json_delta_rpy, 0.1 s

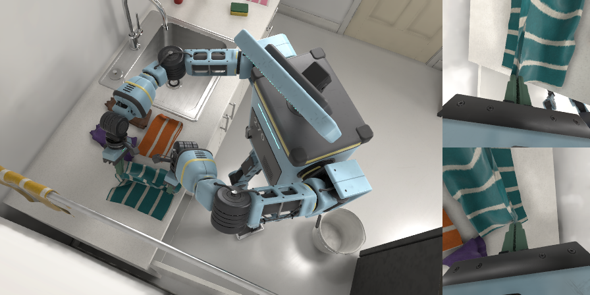R 600 -107 1036, 19 41 -89, 61 66 43, 2. L 443 15 1017, 37 22 -90, -61 -67 -42, 3. Base. Camera 469 400 2173, -21 -38 -90, -94 33 7

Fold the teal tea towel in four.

{"right": {"position": {"x": 0.2, "y": 0.3, "z": -0.8}, "rotation": {"roll": -0.2, "pitch": 0.0, "yaw": -0.1}, "grip": 0.00}, "left": {"position": {"x": -0.1, "y": 0.4, "z": -0.3}, "rotation": {"roll": -0.2, "pitch": 0.1, "yaw": 0.0}, "grip": 0.01}}
